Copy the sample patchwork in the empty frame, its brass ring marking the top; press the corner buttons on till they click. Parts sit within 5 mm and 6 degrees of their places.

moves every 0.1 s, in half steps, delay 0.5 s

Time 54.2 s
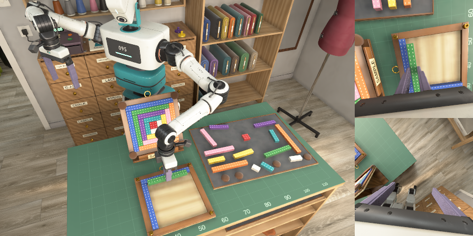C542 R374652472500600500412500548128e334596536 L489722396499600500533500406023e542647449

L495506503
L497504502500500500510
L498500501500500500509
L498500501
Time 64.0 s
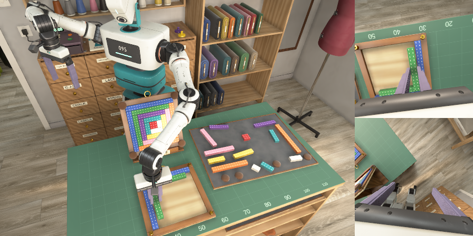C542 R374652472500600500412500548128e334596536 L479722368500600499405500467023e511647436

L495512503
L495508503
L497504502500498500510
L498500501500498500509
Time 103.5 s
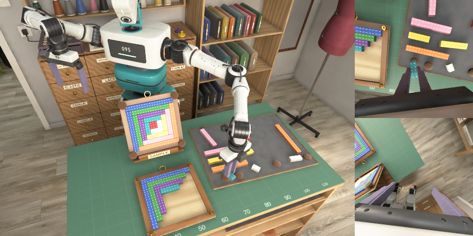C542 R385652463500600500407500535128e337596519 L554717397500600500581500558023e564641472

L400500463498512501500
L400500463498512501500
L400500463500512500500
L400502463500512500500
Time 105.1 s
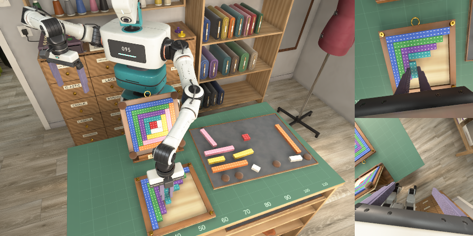C542 R385652463500600500406500535128e337596519 L490722373499600500594501533023e516648443

L495512503
L495506503
L498502501500500500510
L498500501500500500509
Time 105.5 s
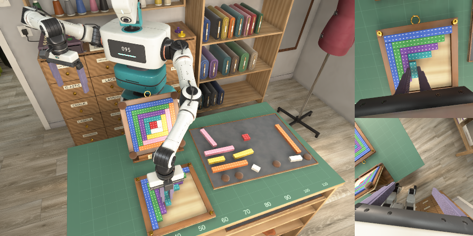C542 R385652463500600500407500535128e337596519 L490725373500600501594500533023e514649443

hold
hold
hold
hold
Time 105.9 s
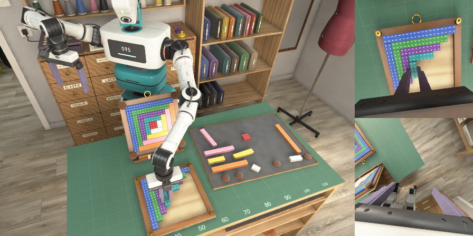C542 R385652463500600500407500535128e337596519 L489728373500600500594500533023e513650443

hold
hold
L504480502501500502515
L511460507
L531452526
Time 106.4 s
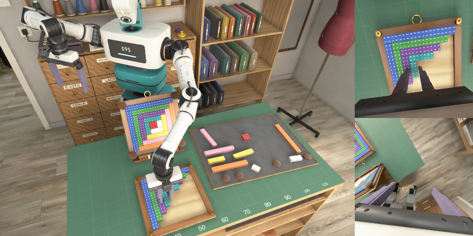C542 R385652463500600500407500535128e337596519 L488728373501600500594499533032e513650443

L553454548500502500500
L570464561
L576476569
L580490572
L581496573503502501500
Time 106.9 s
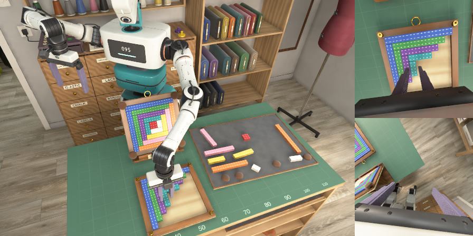C542 R385652463500600500407500535128e337596519 L489724374500600500594500533032e516649443

L581500573
L581500573503502501500
L583502572
L583502572
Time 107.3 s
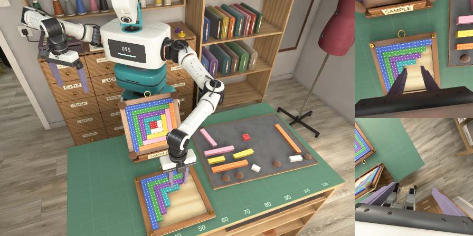C542 R385652463500600500407500535128e337596519 L503716386500600499595500532047e540646452

L580500572500502500500
L580500572
L580500572503502501500
L580500572
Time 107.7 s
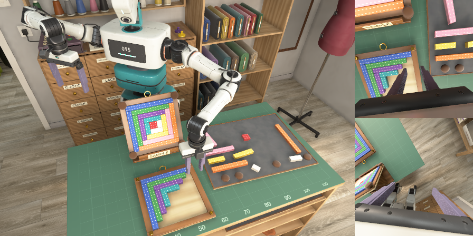C542 R385652463500600500407500535128e337596520 L521715402500600500595500531047e559643467

L580500572e528470585
L580500572500502500500e521474585
L580500572e513474580
L582502571502502499500e508472578
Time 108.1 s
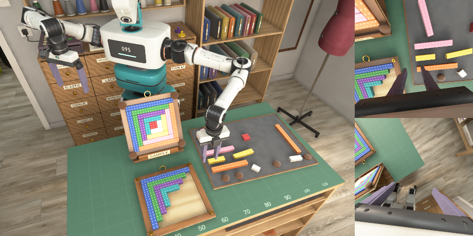C542 R385652463500600500407500535128e337596519 L539715418500600499595500530047e572637485

L582502571e503478574
L580502572
L580506572500502500500
L579514570
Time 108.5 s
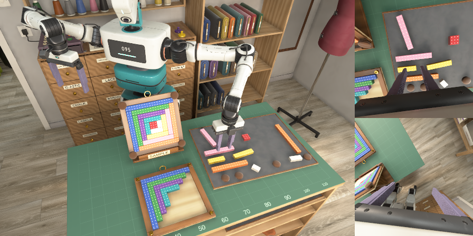C542 R385652463500600500406500535128e337595519 L557715433500600499596501529047e578630504

L566526559
L553536548e498506524
L535536528
L516530512
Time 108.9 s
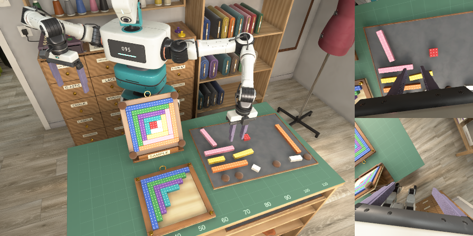C542 R385652463500600500407500535128e337596519 L574716449500600500596500528047e579625521

L505518504
hold
L500500500
hold
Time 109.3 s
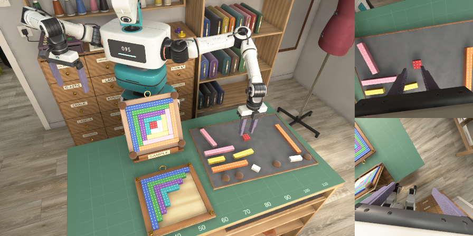C542 R385652463500600500407500535128e337595519 L589721462499600500596501527047e578623530

L500502500
L497512499500502500500
L496524498
L496522498
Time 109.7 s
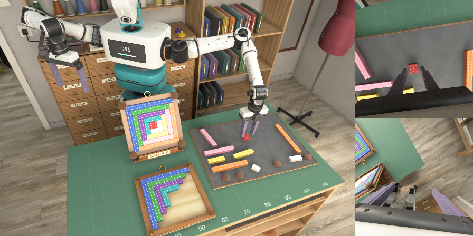C542 R385652463500600500407500535128e337595519 L591725464500600500596500527047e578624530

L500514500
L500506500
L500502500
hold
L500500500502500499460
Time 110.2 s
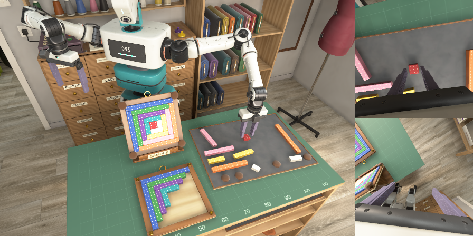C542 R385652463500600500407500535128e337595519 L591728464500600500597500526047e578624529

L500500500502500499460
L500500500500500500460
hold
L500500500500500500465
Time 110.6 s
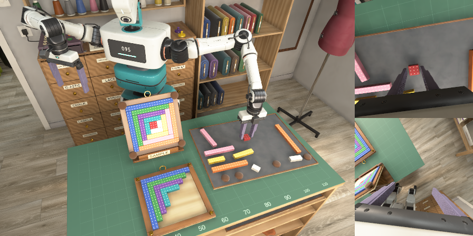C542 R385652463500600500407500535128e337595519 L591730464500600500597500526047e579625528

hold
hold
hold
hold
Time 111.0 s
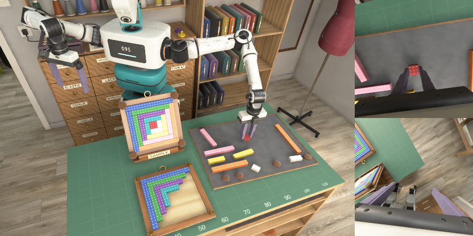C542 R385652463500600500407500535128e337595519 L591730464500600500597500526035e579625527

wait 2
L500482500
L498464497
L484454479498496501500
L468452456498492501500e502504487
L454464436500488500500
L447478424503486501500
L443490420503486501500
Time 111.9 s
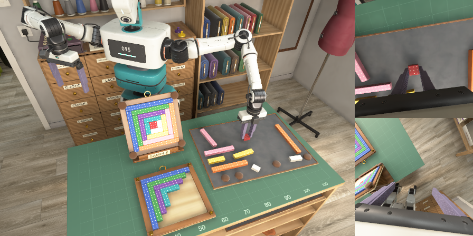C542 R386652463500600500407500535128e337595519 L591728464500600500597500526035e578624528

L442498418500486500500
L442500418497486499500
L443500417497484499500
L442500415500484500500
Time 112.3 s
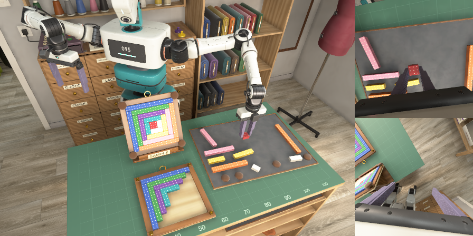C542 R385652463500600500407500535128e337596519 L584719455500600499595500532035e579624525

L442500418500486500500
L442500418498486501500
L442500418497486499500
L442500418499486498500
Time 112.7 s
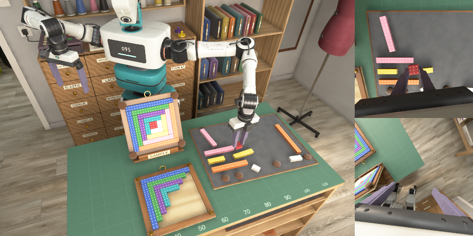C542 R385652463500600500407500535128e337595519 L573718440500600501591500540035e579628508

L442500418499486498500
L442500418500484500500e448520421
L443500420498484501500
L448502426497488499500
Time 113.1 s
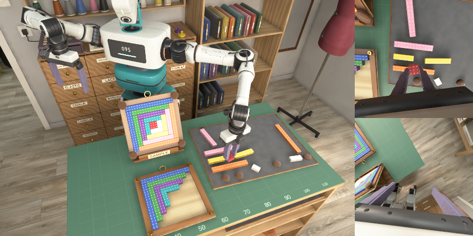C542 R385652463500600500407500535128e337595519 L559718419499600500585500552035e575635491

L457510437499490498500
L471516457499492498500
L483516475497496499500
L494510490
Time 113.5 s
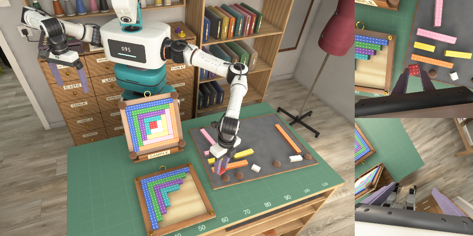C542 R385652463500600500407500535128e337595519 L546718401500600501579500562035e565641473

L499504498
hold
hold
hold
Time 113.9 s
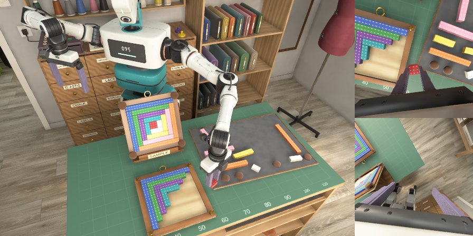C542 R385652462500600500407500535128e337595519 L536720388500600501573499568035e552644460

B500500495
B500500485
B500500474
L497500499 B500500464
R498500501 L497500499 B500500454
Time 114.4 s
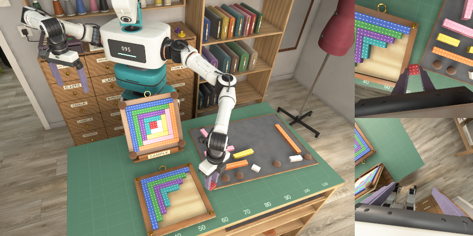C542 R385652463500600500407500535128e337595519 L536721386500600500573500568035e551645459

L497500499 B500500445
R498500501 B500500438
R498500501 B500500433
L499498498 B500500428
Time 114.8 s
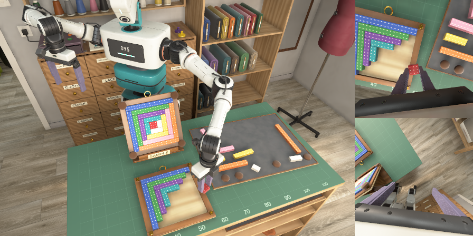C542 R381652466500600500409500541128e336595524 L526721382500600500577500564035e548645455

B500500424
L498500501 B500500422
B500500421
R501500502 L500500500 B500500422
